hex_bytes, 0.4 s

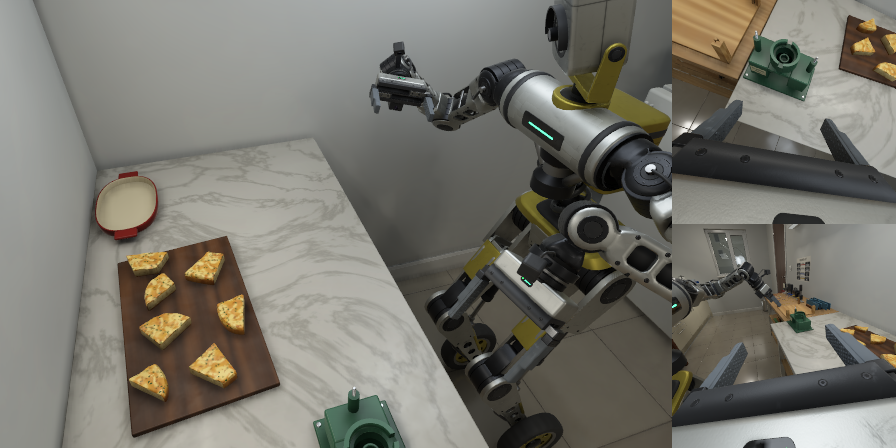R 150 471 963, 1 7 -100, -98 -18 -2, 110. L 211 556 415, -55 79 -28, -45 0 89, 110. Base. Camera 760, 0 64 77, 100 0 0

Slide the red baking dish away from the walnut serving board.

80080080080080080000080680D7FD8008008000009877DB5BD
